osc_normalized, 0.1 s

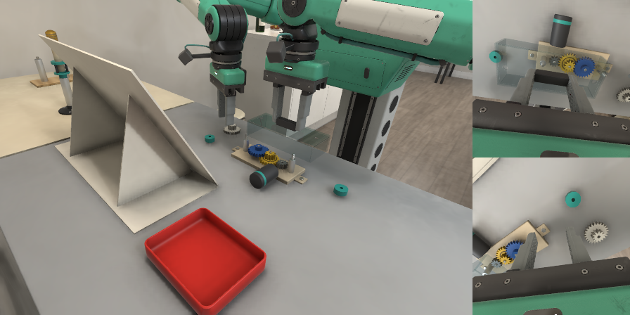R 535 -84 90, 0 0 -100, -36 -93 0, 43. L 522 95 135, 0 0 -100, 7 -100 0, 47. Base. Camera 960 406 354, -59 -62 -51, -74 68 3

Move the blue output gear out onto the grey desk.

[-0.028, 0.137, 0.001, 0.004, -0.003, -0.165, 0.22, 0.029, 0.146, 0.000, -0.004, 0.001, 0.000, 0.33, 0.000, 0.000, 0.000]
